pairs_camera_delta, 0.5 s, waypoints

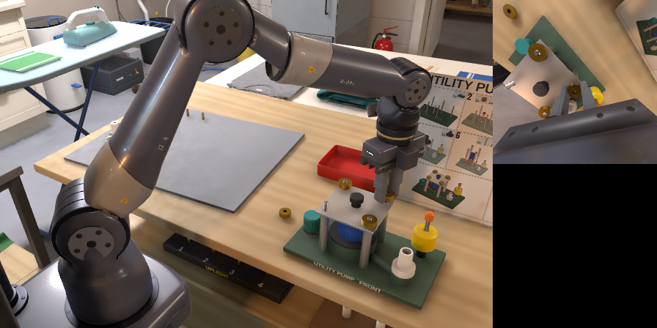R 268 55 867, 4 85 53, 86 -30 41, 24. Base. Camera 651, -4 -85 -53

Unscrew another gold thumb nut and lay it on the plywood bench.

position x=-1 y=-4 z=-3 rotation rx=-1.4 ry=-25.4 rz=-15.7 grip=-24 | base forward=+0 left=+0 turn_left=+0.0
